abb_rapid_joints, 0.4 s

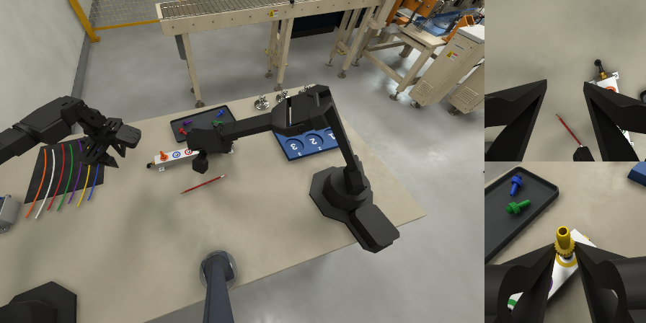R joints 59 34 83 -44 82 -59, 410 -162 65, 48 -53 -70, -74 -67 -1, 19. L joints 43 17 82 0 81 -78, 379 166 151, 0 -1 -100, 85 -52 0, 38. Camera -94 -29 657, 52 -23 -82, -40 -92 0
T_ROB_R: MoveAbsJ [58.7,34.2,82.6,-43.6,82.1,-59.2], vmax, fine, tool0;
T_ROB_R: g_MoveTo 18.7;
T_ROB_L: MoveAbsJ [43.4,16.6,81.8,0.4,81.4,-78.2], vmax, fine, tool0;
T_ROB_L: g_MoveTo 37.8;

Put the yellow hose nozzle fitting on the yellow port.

T_ROB_R: MoveAbsJ [58.7,35.1,82.9,-43.7,81.3,-58.5], vmax, fine, tool0;
T_ROB_R: g_MoveTo 14.3;
